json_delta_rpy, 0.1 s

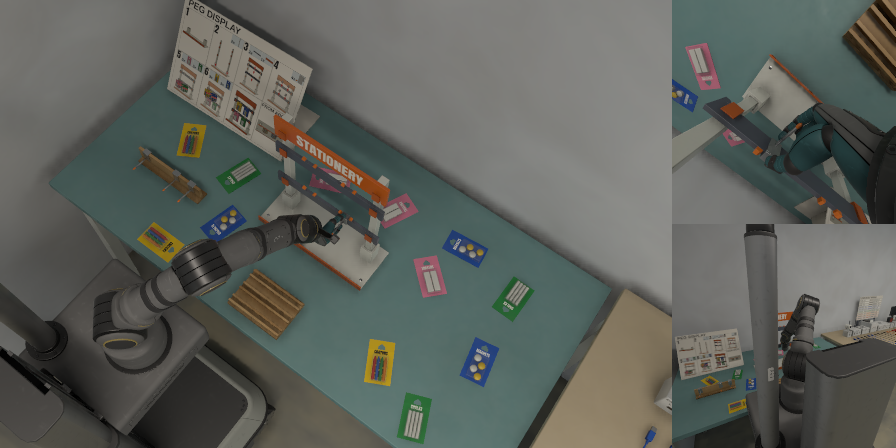R 578 -177 925, 95 -12 -30, -30 0 -95, 17, tips 12 18 105, 13 58 105, 5 38 54. Base. Camera -53 -559 2453, 37 23 -90, 60 -80 4

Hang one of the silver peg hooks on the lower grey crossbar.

{"arm": {"position": {"x": -14.1, "y": 0.8, "z": 2.1}, "grip": 0.22}}
